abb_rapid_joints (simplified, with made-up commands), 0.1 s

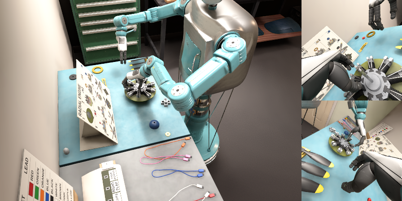R joints 41 51 -35 101 86 -75 -45, 455 -241 113, 0 0 -100, 26 97 0, 52, tips 15 13 124, 21 80 126, 4 80 125. L joints 74 24 -94 112 27 -71 80, 452 -5 89, 4 -10 -99, -94 32 -7, 52, tips 15 -13 124, 21 -80 126, 5 -80 125. Torso joints 336. Base. Camera 627 930 962, -20 -66 -72, -96 27 2
T_ROB_R: MoveAbsJ [41.2,51.3,-34.9,101.1,86.3,-74.9,-44.8], v10, fine, tool0;
T_ROB_R: g_MoveTo 51.9;
T_ROB_R: Set_thumb [15.3,13.5,124.1];
T_ROB_R: Set_index [21.3,80.2,125.6];
T_ROB_R: Set_middle [3.6,80.4,125.2];
T_ROB_L: MoveAbsJ [73.7,24.4,-93.7,112.4,27.0,-70.6,80.3], v10, fine, tool0;
T_ROB_L: g_MoveTo 52.3;
T_ROB_L: Set_thumb [15.1,-12.8,124.5];
T_ROB_L: Set_index [21.4,-80.4,125.6];
T_ROB_L: Set_middle [4.5,-79.8,125.5];
Set_torso [335.9];
Set_base [0.0,0.0,0.0];

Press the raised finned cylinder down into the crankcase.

T_ROB_R: MoveAbsJ [41.3,51.2,-35.0,101.0,86.3,-74.9,-44.9], v10, fine, tool0;
T_ROB_R: Set_thumb [15.2,13.9,124.0];
T_ROB_R: Set_index [21.2,80.8,125.8];
T_ROB_R: Set_middle [3.6,79.8,125.1];
T_ROB_L: MoveAbsJ [72.3,24.1,-94.4,111.0,25.3,-69.5,80.4], v80, fine, tool0;
T_ROB_L: g_MoveTo 51.8;
T_ROB_L: Set_thumb [15.1,-13.2,124.5];
T_ROB_L: Set_index [21.3,-80.2,125.6];
Set_base [-0.1,-0.1,0.0];
